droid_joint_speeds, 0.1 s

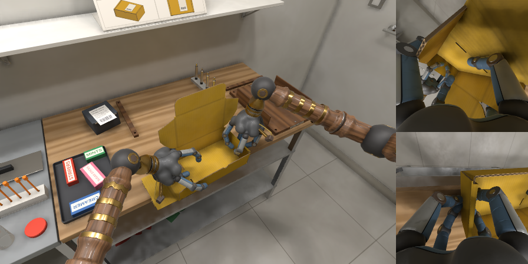R joints 38 54 -72 92 63 -98 -3, 715 -130 879, -1 21 -98, 68 72 15, 14, tips 0 -10 175, 24 3 172, 3 24 172, -10 0 175. L joints 54 58 -88 90 101 -63 -63, 709 95 890, 3 -77 -64, -2 64 -77, 54, tips 0 31 178, 88 0 179, 0 -42 179, -93 6 179. Torso joints 344. Base. Camera 263 338 1607, 60 -36 -72, -49 -87 3

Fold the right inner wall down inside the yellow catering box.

[0.17, -0.20, 0.16, -0.02, 0.21, 0.18, -0.25, 1.00, 0.000, 0.000, 0.000, 0.000, 0.000, 0.000, -0.003, -0.009, -0.001, 0.000, 0.000, 0.000, 0.00, 0.00, 0.00, 0.00, 0.00, 0.00, 0.00, 0.67, 0.000, -0.052, -0.014, 0.027, 0.003, -0.003, 0.000, 0.000, 0.000, -0.041, -0.051, -0.009, 0.001, 0.000, 0.000, 0.00]
